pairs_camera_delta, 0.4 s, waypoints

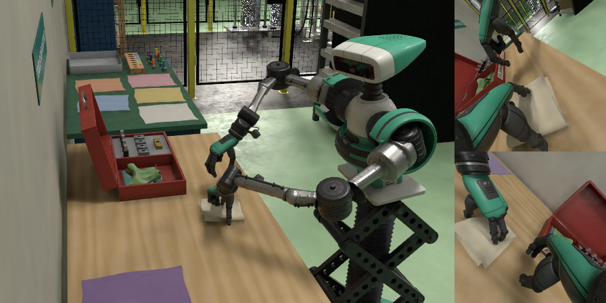R -20 73 1942, -3 91 41, -92 14 -37, 44, tips 15 18 124, 24 76 126, 6 76 125, -10 40 66, -21 39 59. L -11 205 1828, -4 88 47, 26 46 -85, 96, tips 16 13 123, 24 -106 124, 6 -107 125, -10 -40 66, -22 -39 60. Base. Camera 951, 2 -91 -41

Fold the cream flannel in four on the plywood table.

R: position x=+0 y=+1 z=+0 grip=+1 thumb thumb_x=+0 thumb_y=+0 thumb_z=+0 index index_x=+0 index_y=+0 index_z=+0 middle middle_x=+0 middle_y=+0 middle_z=+0 ring ring_x=+0 ring_y=+0 ring_z=+0 little little_x=+0 little_y=+0 little_z=-1 | L: position x=-2 y=+0 z=+7 rotation rx=-0.3 ry=-0.1 rz=+0.2 thumb thumb_x=+0 thumb_y=-3 thumb_z=+1 index index_x=+0 index_y=-1 index_z=+0 middle middle_x=+0 middle_y=+0 middle_z=+1 ring ring_x=+0 ring_y=+0 ring_z=+0 little little_x=+0 little_y=+0 little_z=+0 | base forward=+0 left=+0 turn_left=+0.0
